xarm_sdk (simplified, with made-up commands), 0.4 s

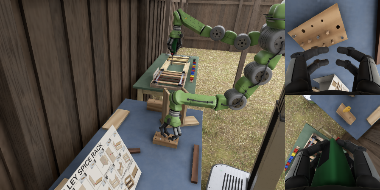R 703 -154 458, 6 2 -100, 61 79 5, 18, tips 19 -16 145, 18 18 145, -18 18 145, -18 -18 145. L 481 425 71, 4 20 -98, -97 26 1, 18, tips 19 17 131, 18 -17 130, -18 -17 131, -18 17 131. Base. Camera 199 1313 790, 42 -80 -43, -88 -48 3
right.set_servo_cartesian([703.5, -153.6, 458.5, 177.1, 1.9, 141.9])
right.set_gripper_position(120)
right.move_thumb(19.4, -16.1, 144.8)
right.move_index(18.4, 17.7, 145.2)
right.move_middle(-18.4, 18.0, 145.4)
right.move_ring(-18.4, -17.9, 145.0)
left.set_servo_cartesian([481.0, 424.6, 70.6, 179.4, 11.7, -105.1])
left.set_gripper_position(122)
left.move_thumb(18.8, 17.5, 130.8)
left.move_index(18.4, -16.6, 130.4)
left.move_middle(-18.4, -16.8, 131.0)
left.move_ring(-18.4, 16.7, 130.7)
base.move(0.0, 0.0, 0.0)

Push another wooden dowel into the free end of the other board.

right.set_servo_cartesian([703.2, -153.6, 459.4, 177.1, 1.9, 141.9])
right.set_gripper_position(19)
right.move_thumb(18.4, 12.8, 128.8)
right.move_index(18.9, -24.3, 118.7)
right.move_middle(-17.4, -24.0, 119.4)
right.move_ring(-17.4, 23.2, 120.0)
left.set_servo_cartesian([481.4, 424.9, 67.9, 179.9, 11.8, -104.9])
left.move_thumb(18.9, 17.0, 131.5)
left.move_index(18.4, -16.6, 130.5)
left.move_middle(-18.4, -17.0, 131.1)
left.move_ring(-18.4, 16.9, 130.9)
base.move(-0.1, 0.0, 0.0)
